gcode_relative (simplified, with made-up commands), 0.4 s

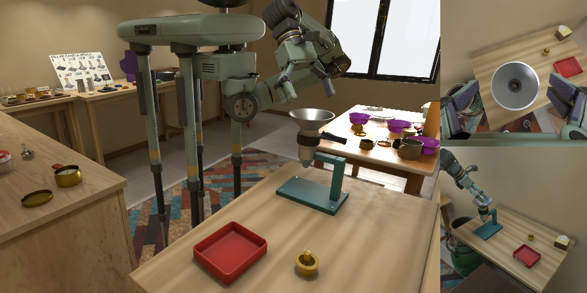R 548 -142 262, 54 -24 -81, -40 -92 0, 120. Camera 814 -797 417, -60 70 -38, 76 65 -2

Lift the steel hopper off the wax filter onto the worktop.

G91 G1 X4.9 Y-5.3 Z-28.6
